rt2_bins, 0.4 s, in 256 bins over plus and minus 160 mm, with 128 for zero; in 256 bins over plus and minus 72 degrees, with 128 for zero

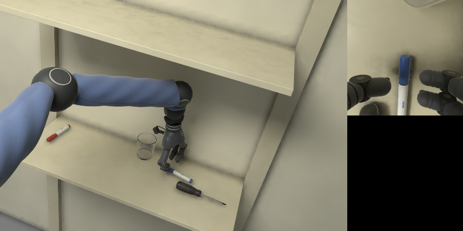R 562 -1049 43, -5 -10 -99, 54 -84 6, 34, tips 0 -30 158, 15 27 160, -15 27 160. Camera -308 -454 940, 71 -46 -53, -44 -88 17

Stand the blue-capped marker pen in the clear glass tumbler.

0 128 129 103 128 128 128 204 128 129 128 128 127 128 128 127 128
